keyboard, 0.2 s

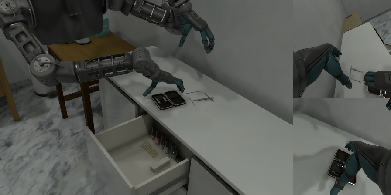R 65 654 1015, -4 99 14, 94 -1 33, 96, tips 15 -32 111, 21 125 111, 4 126 112, -12 126 108. L 187 454 1037, 1 100 -4, -84 3 54, 96, tips 15 12 123, 21 -106 124, 4 -106 125, -13 -107 122. Camera 906, 0 56 83, 100 0 0

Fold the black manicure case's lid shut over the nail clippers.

R> d5 f10 w6 q1
